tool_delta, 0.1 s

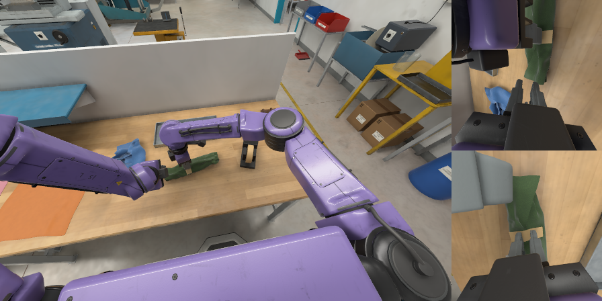R -173 580 330, 0 100 0, -41 0 91, 16. L -252 535 275, -10 82 56, 15 57 -81, 18. Base. Head -10 55. Camera 621, 0 82 57, 100 0 0

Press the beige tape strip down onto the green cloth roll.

R500500507 L500500500 B500500500
